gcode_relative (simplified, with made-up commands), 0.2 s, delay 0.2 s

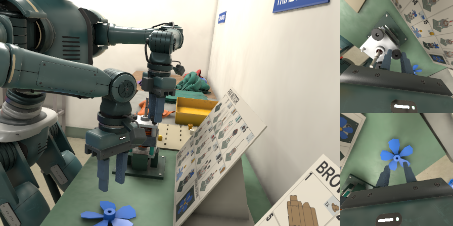R 345 -305 97, 1 1 -100, -48 -88 -1, 36. L 381 -49 176, 0 0 -100, 66 -75 0, 25. Base. Camera 520 -864 421, -12 96 -27, 98 15 11

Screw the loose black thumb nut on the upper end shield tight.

T2 G91 G1 X0.0 Y0.1 Z0.0 A-0.4 B0.0 C-24.8 S0.0
